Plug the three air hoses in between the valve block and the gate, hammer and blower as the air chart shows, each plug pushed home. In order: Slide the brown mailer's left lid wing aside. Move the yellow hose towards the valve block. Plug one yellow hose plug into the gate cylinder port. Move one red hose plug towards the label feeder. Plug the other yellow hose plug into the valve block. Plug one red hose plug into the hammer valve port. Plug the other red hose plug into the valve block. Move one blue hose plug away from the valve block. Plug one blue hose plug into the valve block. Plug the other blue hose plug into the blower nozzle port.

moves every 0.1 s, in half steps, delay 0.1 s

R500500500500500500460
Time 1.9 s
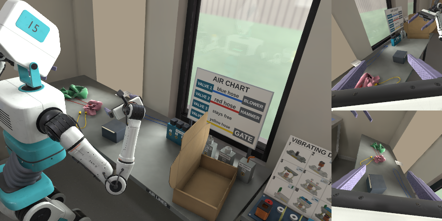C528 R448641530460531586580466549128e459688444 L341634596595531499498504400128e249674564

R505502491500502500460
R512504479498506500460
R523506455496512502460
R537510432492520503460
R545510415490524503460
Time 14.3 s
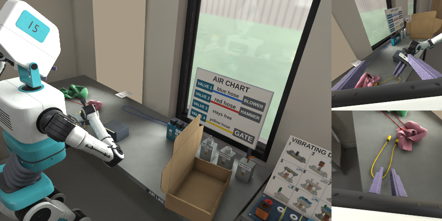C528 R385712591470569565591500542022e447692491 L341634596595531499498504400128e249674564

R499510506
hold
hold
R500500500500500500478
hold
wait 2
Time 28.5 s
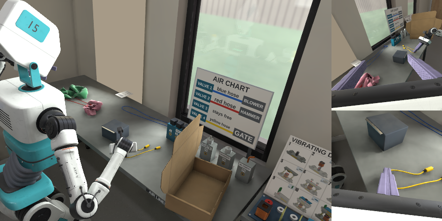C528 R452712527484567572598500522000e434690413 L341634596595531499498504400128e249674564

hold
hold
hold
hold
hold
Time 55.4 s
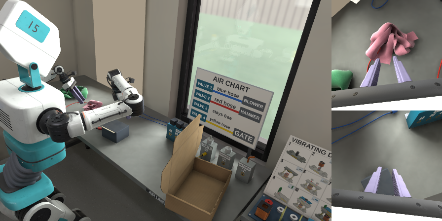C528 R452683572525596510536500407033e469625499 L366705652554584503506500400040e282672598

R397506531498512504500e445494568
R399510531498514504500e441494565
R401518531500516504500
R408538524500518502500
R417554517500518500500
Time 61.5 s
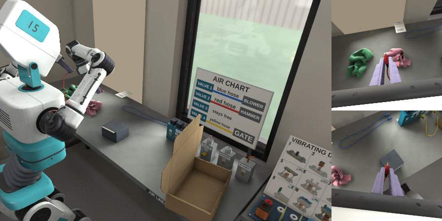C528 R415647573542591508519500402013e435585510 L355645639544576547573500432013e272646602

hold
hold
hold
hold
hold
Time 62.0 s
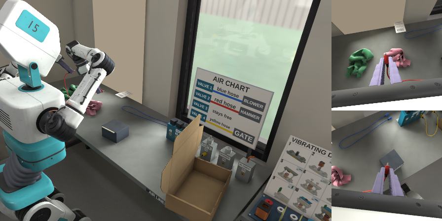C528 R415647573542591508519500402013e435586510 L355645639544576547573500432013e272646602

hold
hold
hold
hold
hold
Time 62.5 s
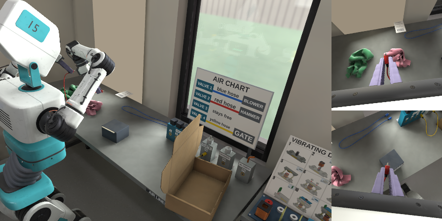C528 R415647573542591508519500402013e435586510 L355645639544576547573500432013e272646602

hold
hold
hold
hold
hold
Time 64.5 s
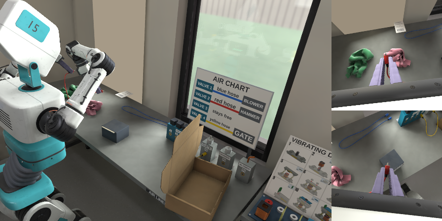C528 R415647573542591508519500402013e435586510 L355645639544576547573500432013e272646602

hold
hold
hold
hold
hold
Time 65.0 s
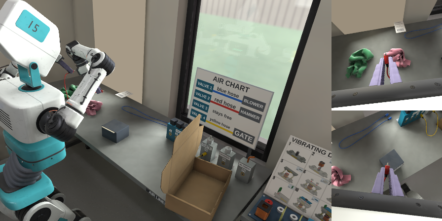C528 R415647573542591508519500402013e435586510 L355645639544576547573500432013e272646602

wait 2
R500494500 L500494500
R500482500e500482498 L500480500e502480502
R500466500e500464498 L500466500e500464500
R500454500e500456498 L500454498e502456502
R500452500e500458498 L500452500e506458503
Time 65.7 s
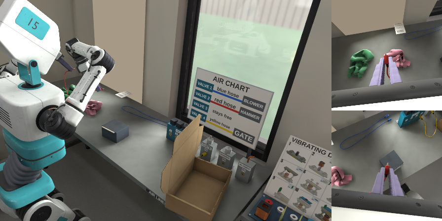C528 R415643573542591508519500402013e434582509 L355640639544576547573500432013e272642602

R500456500e500460498 L500456500e504460504
R500462500e502462500 L500462500e500462500
R500462500e502460500 L500462500e500460500
R500460500e502458500 L500460500e500458500
R500464500e502458500 L500462500e496458498
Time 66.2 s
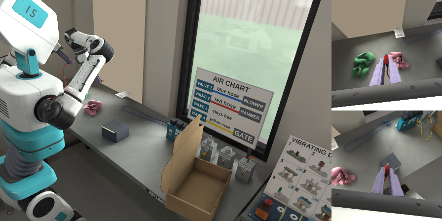C528 R415631573542591508519500402013e434570509 L355628639544577547573500432013e273631603

R500474500e504466502 L500474500e489464495
hold
hold
hold
hold
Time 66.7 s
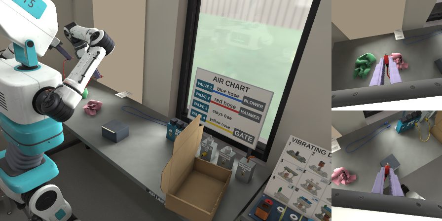C528 R415626573542591508519500402013e435564510 L355623639544577547573500432013e272624602

hold
hold
hold
B498500495
B493500487
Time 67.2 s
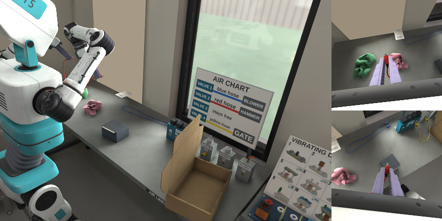C528 R415625573542591508519500402013e435564510 L355623639544576547573500432013e272624602

B488500477
B484500468
L502498498 B479501459
R502500498 B475501452
B472502445
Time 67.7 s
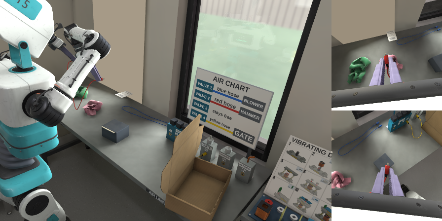C528 R418625561542591504509500400013e432564496 L366623632548577542566500425013e279624604

L500498498 B469502438
B466502432
B463502428
L500498500 B461503424
L500498500 B460503422
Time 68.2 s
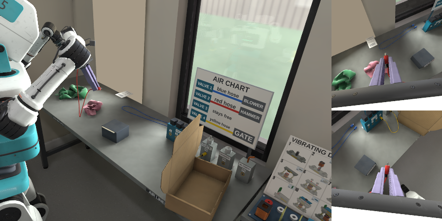C528 R421625529542591493485500401013e419564463 L388623611557577529545500411013e297624605

R500500500500502500500 L500500500 B460503421
B460503420
B461503421
R498498500 B461503423
B463503427
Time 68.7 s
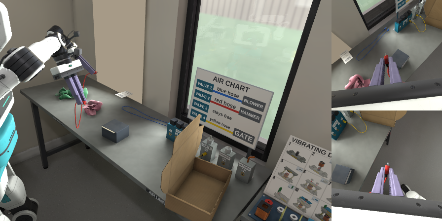C528 R414625490538591481455500411013e392564428 L407623579563577511517500401013e319624600

B465502431
B468502436
B471501442
R500500502 B474501449
L500500502 B478501457
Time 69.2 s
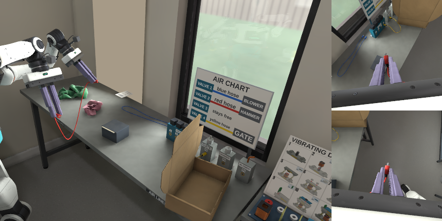C528 R399625460531591472434500425013e361564406 L415623548564577494491500400013e335624591

B482501465
R502500502 B487500474
R502500502 L500502502 B492500483
R502500502500498500500 L498500502 B497500492
B503500499
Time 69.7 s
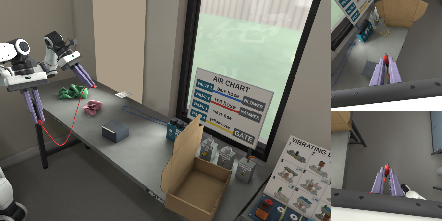C528 R389625448528591468425500434013e345564399 L415623533563576486479500402013e341624586

B512500501
R502502500 B522500500
B532500500
B541500500
B548500500
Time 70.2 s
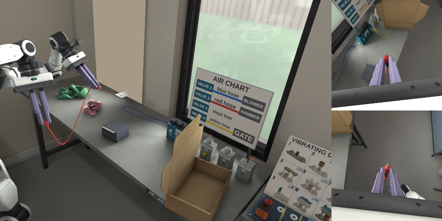C528 R397625447528591468426500433013e354564397 L424623532563576486478500402013e350624585

B554500499
B560500500
B564500500
B566500500
B567500500
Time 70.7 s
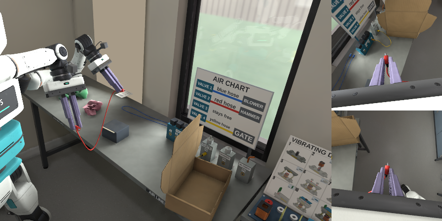C528 R428625442528591468425500433013e384564393 L455623528563576486478500402013e381624580

L500500500 B566500500
B564500500
B560500500
B555500500
B549500500
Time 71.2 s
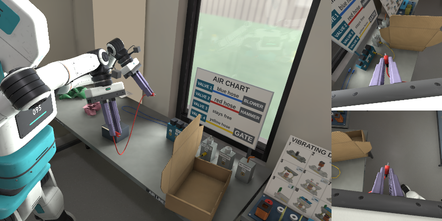C528 R464625437528591468425500433013e420564388 L491623522563577486478500402013e416624575

B542500500
B534500500
B525500500
B515500500
hold
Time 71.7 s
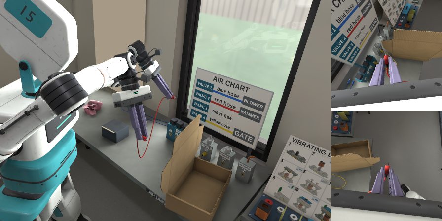C528 R486625434528591468425500433013e441564384 L512623519563577486478500402013e438624572

B503500506
B506500516
B511500528
R504502502 L502504504 B516500539
B520501548
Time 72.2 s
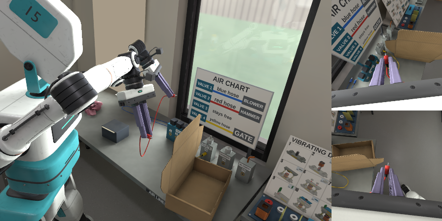C528 R489625438530591470429500430013e448564387 L512623525564576489483500401013e436624574

B523501556
R500500502 L500500502 B526501563
B528502569
B530502573
B531502576
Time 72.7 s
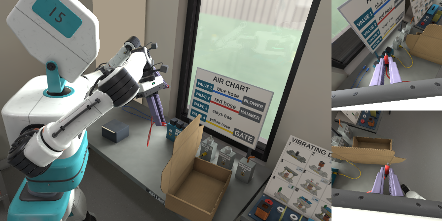C528 R502625463535591477446500416013e472564403 L504623552564576503505500400013e418624583

L500500500500498500500 B531502577
B530503577
B529502575
R498500502 L498500502 B528502571
B526502565
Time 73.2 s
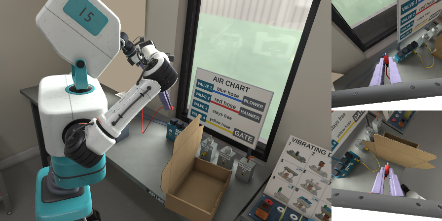C528 R509625498541591488473500404013e498564432 L485623584561576522535500406013e394624588

B524501558
B521501550
B517501542
R500500498 L502500498 B512500532
B508500521
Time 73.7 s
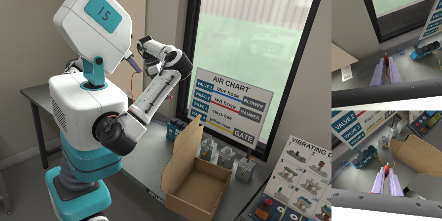C528 R507625524542591497494500400013e511564458 L466623603554576535554500416013e376624588

R502498496 B504500510
L502498498
hold
hold
hold
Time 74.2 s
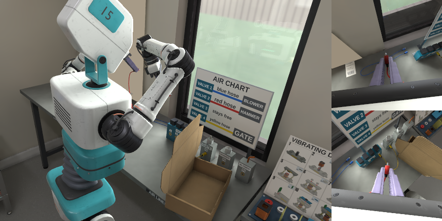C528 R506625528542591499498500400013e513564462 L463623605553576537557500418013e374624587

hold
hold
hold
hold
R513500505 L504502498
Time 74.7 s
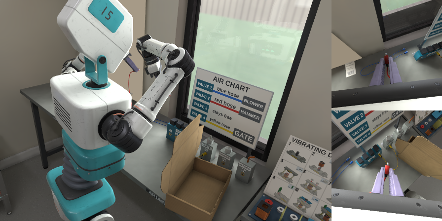C528 R506625528542591499498500400013e513564462 L463623605553576537557500418013e374624587

R527502511500500502500 L510506497500498500500e504496502
R546504519500500504500 L515510494500496500500e502490502
R563504523501502506500 L521512490498494500500e515494504
R573506524501502506500 L525514487498494500500
R581508525501500506500 L529518485500494502500e529498507
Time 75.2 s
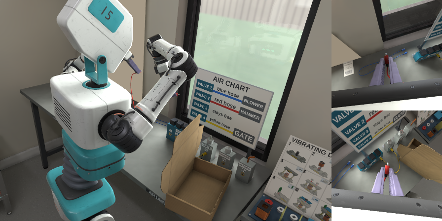C528 R518626532539592498497499400013e516567462 L466625604551577538560500420013e376623588

R583508523503500506500 L530520483500492502500e531492507
R584510517503500506500 L530518483498492502500e539500508
R586512511500500504500 L534520480496492502500e541498508
R585514505501502506500 L536520478496490502500e539492508
R584518495501502506500 L537520474498488502500e545480505
